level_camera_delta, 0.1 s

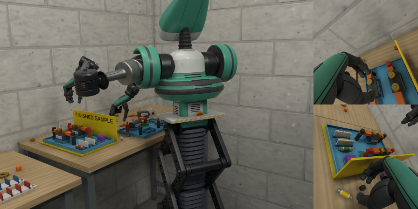R -208 389 1523, -1 100 -1, -99 -1 -14, 27, tips 15 26 124, 24 68 126, 6 68 125, -10 40 66, -22 40 59. L -437 279 1515, 0 100 0, 92 0 -40, 36, tips 15 -21 125, 23 -72 126, 7 -72 126, -10 -40 66, -22 -39 59. Base. Camera 502, -1 20 98, 100 3 0

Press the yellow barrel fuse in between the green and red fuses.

R501505501500500500499t500500500i500500500r500500500l500500499 L500500500500500500499t500500500i500500500m500500500r500500499l500500500 B500500500
